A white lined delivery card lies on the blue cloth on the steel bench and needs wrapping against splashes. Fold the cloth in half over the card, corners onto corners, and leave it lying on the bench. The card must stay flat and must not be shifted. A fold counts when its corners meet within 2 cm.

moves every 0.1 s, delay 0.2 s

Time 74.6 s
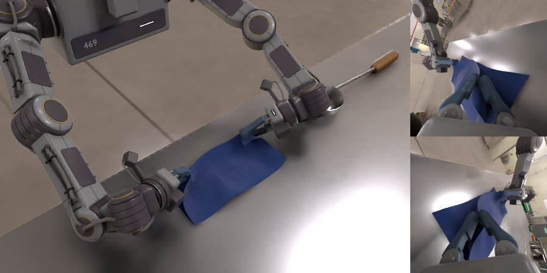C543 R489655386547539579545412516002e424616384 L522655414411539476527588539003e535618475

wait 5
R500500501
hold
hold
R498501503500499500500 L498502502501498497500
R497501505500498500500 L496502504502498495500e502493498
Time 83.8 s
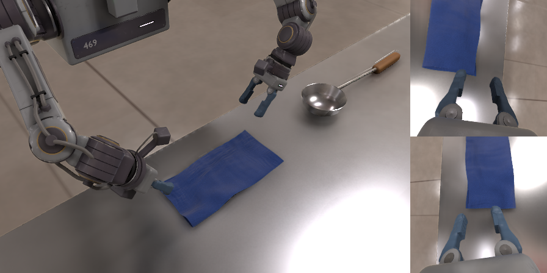C543 R477644371537582544577500437044e422565386 L528645429451582471445496583044e527556477

hold
hold
hold
hold
hold
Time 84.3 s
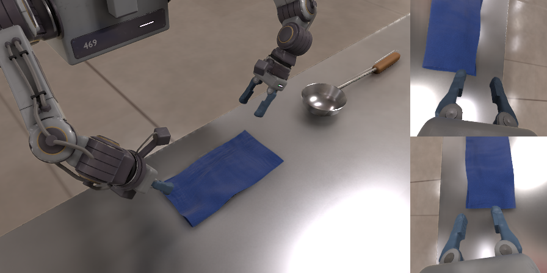C543 R477644371537582544577500437044e422565386 L527645429451582471445496583044e527556477

hold
hold
hold
hold
hold
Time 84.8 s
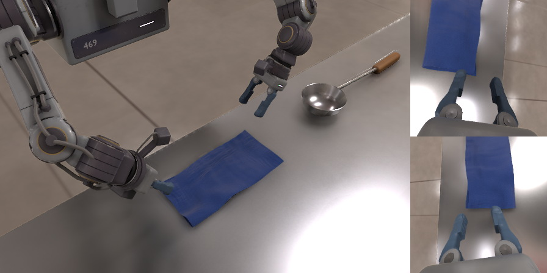C543 R477644371537582544577500437044e422565386 L527645429451582471445496583044e527556477

done
